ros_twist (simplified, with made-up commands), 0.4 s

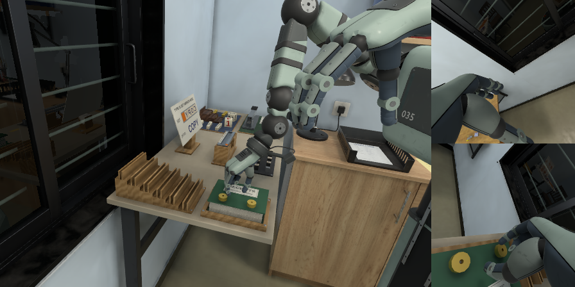R 477 -128 909, 0 0 -100, 97 24 0, 21, tips 12 16 104, 13 63 106, 5 37 62, -9 34 55. L 493 241 1245, 0 0 -100, -100 0 0, 81, tips 13 10 103, 18 -89 104, 3 -89 105, -11 -90 102. Base. Camera 661 472 1315, -17 -90 -40, -98 15 8

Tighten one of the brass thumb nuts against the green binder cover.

right_twist: {linear: {x: 0.028, y: -0.012, z: -0.005}, angular: {x: 0.00, y: -0.02, z: 1.61}}
right_gripper: {position: 0.022}
right_thumb: {thumb_x: 0.000, thumb_y: 0.000, thumb_z: 0.000}
right_index: {index_x: 0.000, index_y: 0.000, index_z: 0.000}
right_middle: {middle_x: 0.000, middle_y: 0.000, middle_z: 0.000}
right_ring: {ring_x: 0.000, ring_y: 0.000, ring_z: 0.000}
left_twist: {linear: {x: 0.000, y: 0.000, z: 0.000}, angular: {x: 0.00, y: 0.00, z: 0.00}}
left_gripper: {position: 0.081}
left_thumb: {thumb_x: 0.000, thumb_y: 0.000, thumb_z: 0.000}
left_index: {index_x: 0.000, index_y: 0.000, index_z: 0.000}
left_middle: {middle_x: 0.000, middle_y: 0.000, middle_z: 0.000}
left_ring: {ring_x: 0.000, ring_y: 0.000, ring_z: 0.000}
cmd_vel: {linear: {x: 0.000, y: 0.000}, angular: {z: 0.000}}
